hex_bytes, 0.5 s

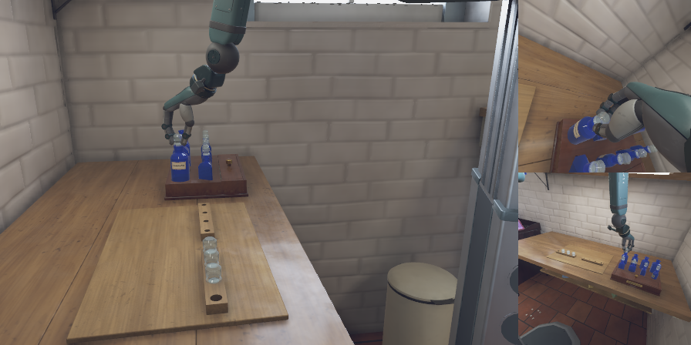R -201 213 1037, -5 100 3, -88 -6 46, 13, tips 15 33 124, 24 61 125, 5 60 124. Camera 1159, 0 28 96, 100 0 0

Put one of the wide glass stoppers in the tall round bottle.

80A7E988B80C7FD805FFF8088147EB8027EF7F18017EC7FC
